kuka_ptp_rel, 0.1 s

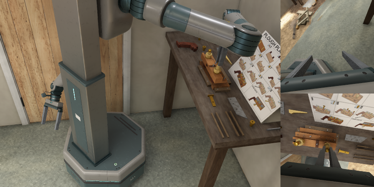R joints 80 80 -95 122 -100 78 77, 437 -460 953, 0 0 -100, -57 -82 0, 17. L joints -4 -6 127 37 128 42 100, -256 251 392, -56 -31 -77, -17 95 -26, 128. Torso joints 793. Base. Camera -753 -1030 1845, 53 51 -67, 71 -70 3

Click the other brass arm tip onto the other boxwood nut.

R: PTP_REL {A1 -0.32, A2 -0.07, A3 -0.13, A4 0.04, A5 -0.52, A6 -0.32, A7 0.23}
R: GRIP(0.0)
